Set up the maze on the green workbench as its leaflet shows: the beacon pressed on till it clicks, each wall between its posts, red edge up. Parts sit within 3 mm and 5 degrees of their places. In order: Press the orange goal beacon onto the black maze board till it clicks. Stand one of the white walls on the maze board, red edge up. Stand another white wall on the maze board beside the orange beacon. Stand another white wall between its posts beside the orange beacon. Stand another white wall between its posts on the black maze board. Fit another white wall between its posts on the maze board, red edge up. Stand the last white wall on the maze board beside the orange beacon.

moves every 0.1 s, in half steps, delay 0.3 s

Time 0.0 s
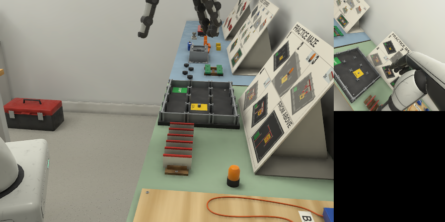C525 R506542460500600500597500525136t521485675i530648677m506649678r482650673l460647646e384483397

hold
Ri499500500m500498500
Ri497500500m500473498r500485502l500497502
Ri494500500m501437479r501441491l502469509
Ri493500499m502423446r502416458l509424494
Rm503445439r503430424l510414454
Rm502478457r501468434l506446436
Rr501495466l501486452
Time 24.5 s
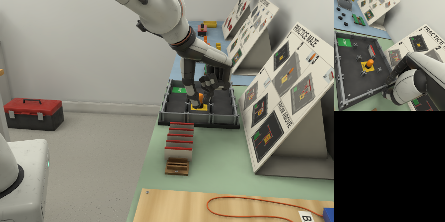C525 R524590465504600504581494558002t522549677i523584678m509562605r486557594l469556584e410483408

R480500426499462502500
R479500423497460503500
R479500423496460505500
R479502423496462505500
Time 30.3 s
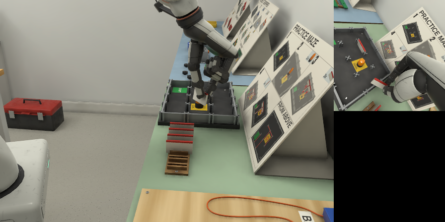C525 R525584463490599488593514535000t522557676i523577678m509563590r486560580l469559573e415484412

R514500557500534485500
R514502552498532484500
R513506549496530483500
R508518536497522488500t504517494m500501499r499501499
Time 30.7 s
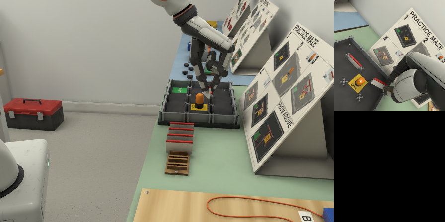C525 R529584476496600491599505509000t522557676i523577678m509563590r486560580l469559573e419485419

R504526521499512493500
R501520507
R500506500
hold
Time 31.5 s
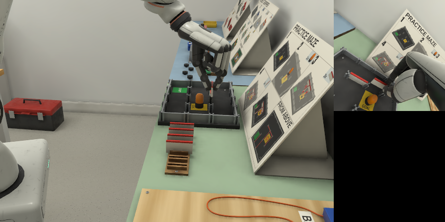C525 R533588490507599490598491483000t522557676i523577678m509564589r485561580l469559573e426490430

R498496495
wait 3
R501506498498496504500
R500514500496494505500
R500514500497496503500
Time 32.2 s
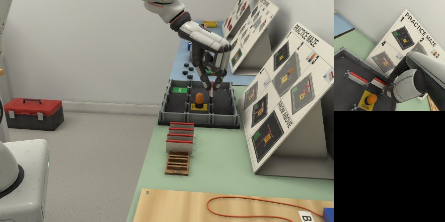C525 R533588489507599490598492483000t522557676i523577678m509564589r485561580l469559573e426490430

R498512499
R497508497
R497508497
R500504500
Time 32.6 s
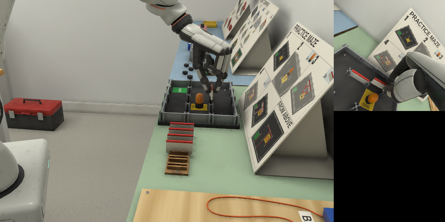C525 R533590489505599488599493485000t522557676i523577678m509564589r485561580l469559573e427491431

R499502502
R499502497505500498500
R499506493512500499500
R498512490515500500500
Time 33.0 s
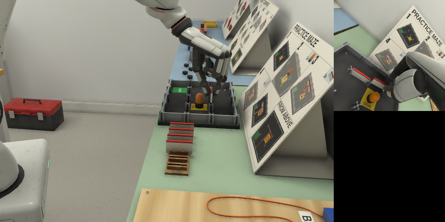C525 R533593490505599487599494486000t522557676i523577678m509564589r485561580l469559573e428491431

R498518490513500499500
R498520490512500497500
R499518493512500499500
R498514495
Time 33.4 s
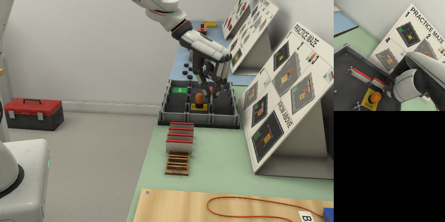C525 R533595489505600494599494485000t522557676i523577678m509564589r485561580l469559573e427490429

R497510497
hold
hold
R499500497
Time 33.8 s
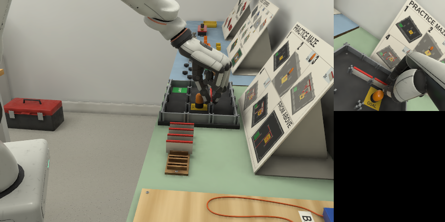C525 R533599489506600501599495485000t522556676i523577678m509564589r485561580l469559573e426489428

hold
Rt503513496i502487496
R502498496t501504499i501496499
Rt500499500i500501500
R502498496t500499500
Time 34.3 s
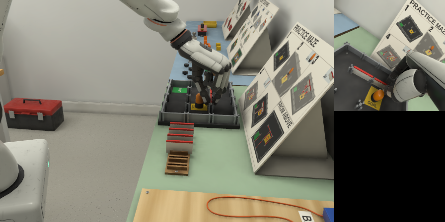C525 R533600489506600501599495485000t522557676i523577678m509564589r485561580l469559573e426489428

Rt500499500i499502500
Rt500499500i499503500
Rt500498500i499504500
Rt500498499i500503500
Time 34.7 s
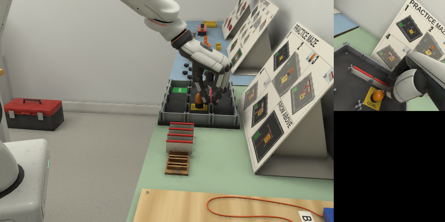C525 R533600488506600501599495485000t522554677i524578678m509564589r485561580l469559573e427490428

R499486497t500498499
R498464499500496500500m500499502r501499501l500499501
R497450492500488500500t500499500i500501500m500498507r501500505l500497504
R494458480500476500500i499502500m500499505r501498505l500497508
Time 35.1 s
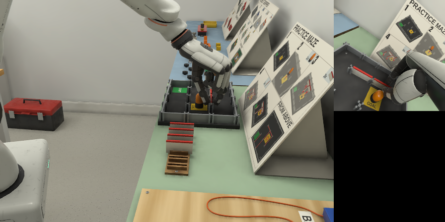C525 R533599488506600501599495485000t522552676i523581678m509564589r485561580l469559573e427490428

R489474465500466500500t499499501m500499510r500498509l500499506
R483488453499462502500m500500506r499498507l501500504
R481496450499464502500m500501506r499499506l501500502
R481498450499466502500m500500503l501500502
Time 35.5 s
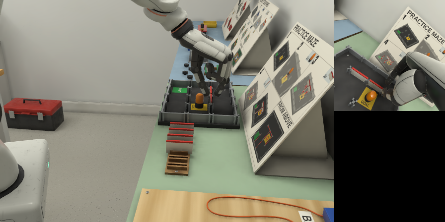C525 R533591486506600501600494498001t522550676i523583678m509563594r487559585l469556578e423487423

R482498453499468502500m500500503r500500503l500500502
R485498459502472501500m499500503l500500502
R486498461502474501500m499500503l501500502
R487500464499476502500
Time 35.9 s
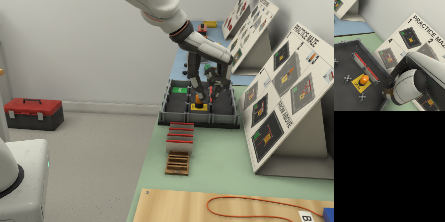C525 R529591476504600501597496525002t521550677i522584678m509562602r486557592l469556582e416484415

R487500466499476502500l501499501
R487500464499476502500
R487498464499476502500
R486498461499472502500
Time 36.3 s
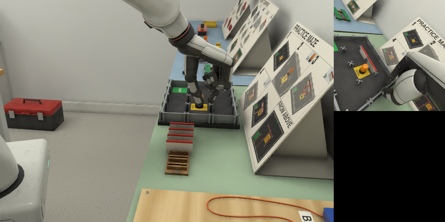C525 R526591468504600502590496543002t521550677i522584678m508562605r486558594l470556584e411483410

R484498456499470502500
R483500453501468503500
R481500450499464502500
R481500448499462502500
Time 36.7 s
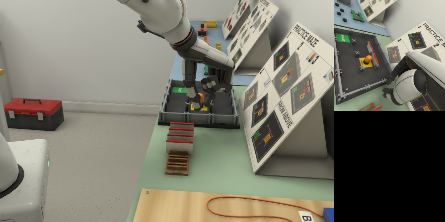C525 R524590460503600501580497560002t521550677i522584678m508562605r486557594l470555584e409483408

R480498445498462504500
R480500445498462504500
R480502445498462504500
R480502445498462505500
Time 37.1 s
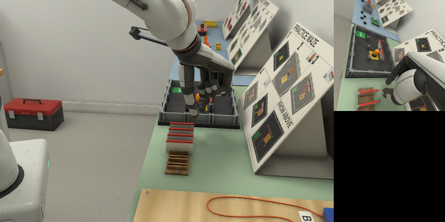C525 R520590449503600502561497579002t521550677i522584678m508562605r486557594l470555584e409483406

R478500445498462505500
R480502445496462505500
R481504448496462505500
R484512458498468505500
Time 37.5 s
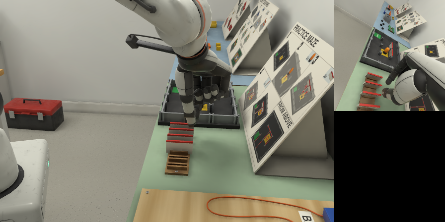C525 R516590438502600502537498593002t521550677i522584678m508562605r486557594l470555584e413483405

R487524470498480505500
R492526483496490505500
R495514491
hold
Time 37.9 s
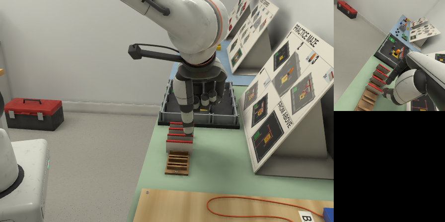C525 R513592428501600501513499599002t521550677i522584678m508562605r486557594l470555584e419484403

R498498499500500500500
hold
hold
hold
hold
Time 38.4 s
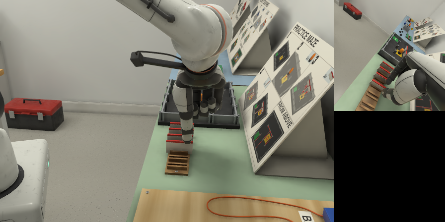C525 R512594426500600500510500600002t521550677i522584678m508562605r486557594l470555584e422485402

R499500502
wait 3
R498510499
R496522498
R498528499
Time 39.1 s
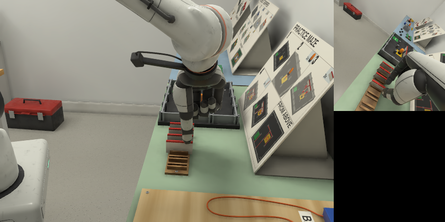C525 R512595427500600500510500600002t521550677i522584678m508562605r486557594l470555584e422485402

R498524499
R498514499
hold
hold
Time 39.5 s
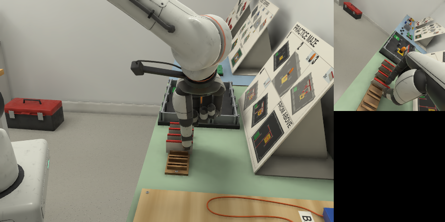C525 R512599427500600500510500600002t521550677i522584678m508562605r486557594l470555584e424485402

hold
R499498502t500505500i500496500
hold
R498498504t500505500i500496500
R498498504t500505500i500495500
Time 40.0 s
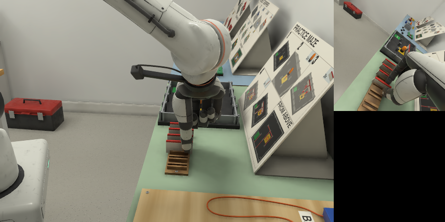C525 R512601427500600500510500600002t521550677i522583678m508562605r486557594l470555584e425486402

Rt500505500
R500494500t500503499i500497499
R498472499t501509496i501491496m501500497r500500497l500501498
R499446502t502516493i503484493m501500495r500500496l501500496
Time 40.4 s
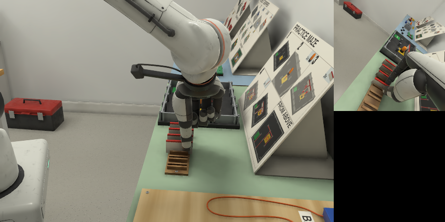C525 R512600427500600500510500600000t521555677i523579679m508562605r486557594l470555584e424486402

R501424512501500498500t502518493i503482493r500500496l501501496
R506422531502502496500i503483494m500500495r500500496l501501496
R514450563502502496500i503484494m500500496r500500496l501501496
R519482591502502496500m500500496r500501496
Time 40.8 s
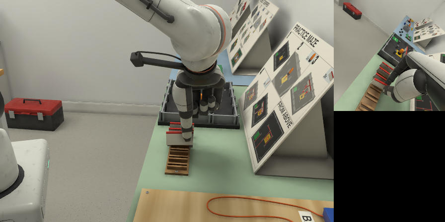C525 R512595428500600500510500600000t521557676i523578678m509562602r486557591l470556582e422485402

R522500604502502496500m500500496r500501496l500501497
R523500606504502495500m500500496r500501496l500501497
R524500604505502493500m500500496r500501496l500501497
R523500606505502493500m500500496r499501496l500501497
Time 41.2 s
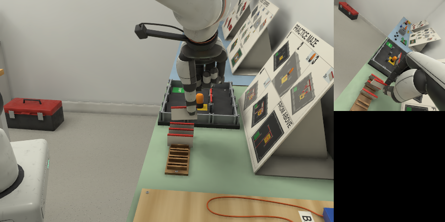C525 R515584440503600501511499599000t521557676i524577678m509563597r486557586l470557577e418484405

R522500604503502493500
R523498606504502491500m500501497r499502498l500501499
R524498604506502492500
R522500604505502493500
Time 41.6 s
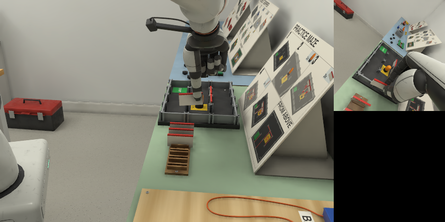C525 R521584466506600501512498599000t521557676i524577678m509563591r486559581l469559573e423485409

R522500604505502493500
R521504597506502492500
R515516570
R507528538
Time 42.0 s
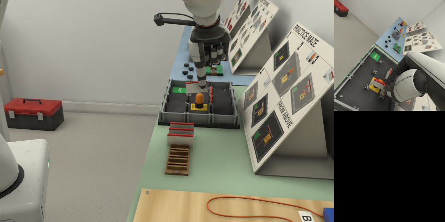C525 R526584489509600502514497599000t521557676i524577678m509564589r485560580l469559572e429488416

R502520514
R499508502
hold
hold
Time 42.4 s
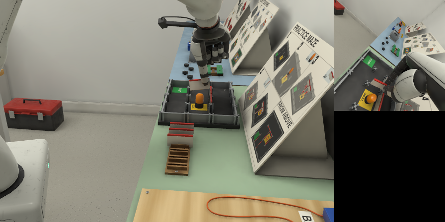C525 R529587502511599503514495599000t521557676i524577678m509564589r485560580l469559572e435491422

hold
hold
Rt503517494r500501499
R501496498
hold
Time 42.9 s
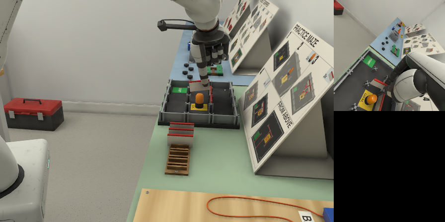C525 R529588503512599505514494599000t521557676i524577678m509564589r485560580l469559572e435491422

R499498497
hold
hold
R498498495504506500500
R497500492507510499500
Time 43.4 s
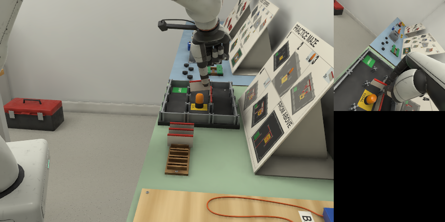C525 R530588503512599505514494599000t521557676i524577678m509564589r486561579l469559572e435492422

R497506492
R498510495
R499512497
R498510499
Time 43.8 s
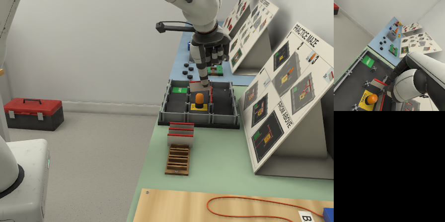C525 R529589502513599507519491598000t521557676i524577678m509564589r486561579l469559572e434491421

R498508499
R496506498
R496504498
R496502498
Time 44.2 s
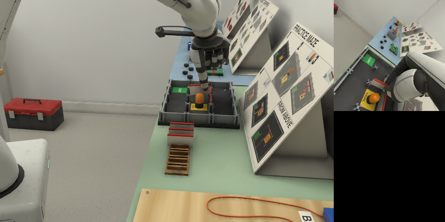C525 R529591502513599507519491598000t521557676i524577678m509564589r486561579l469559572e434491422

R499502497500500504500
R502506496501500512500
R506514496502500514500
R506520496502500514500
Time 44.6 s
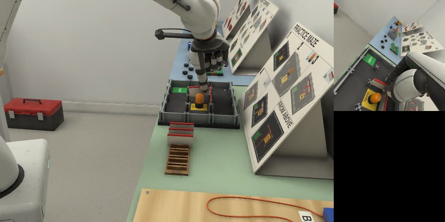C525 R529593502513599507519491598000t521557676i524577678m509564589r486561579l469559572e435491422

R503520497501500512500
R503518497500500509500
R501516498
R499510497t504517494
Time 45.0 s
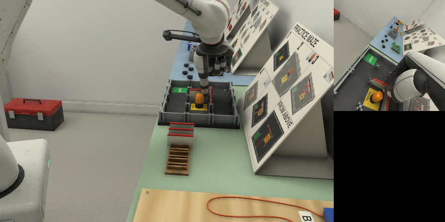C525 R530597502503600508519491598000t521557676i524577678m509564589r486561579l469559572e440494423

R499502497
hold
hold
R498500499t502509497i501492497
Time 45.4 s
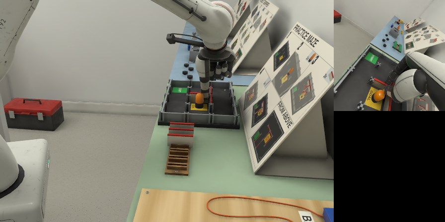C525 R530599502500600508520492598000t522557676i524577678m509564589r486561579l469559572e443496424

R499498502t499500500i500499500
Rt500499500i500501500
Rt500499500i500502500
Rt501499500i500502500
Rt501498500i500503500
Rt500497500
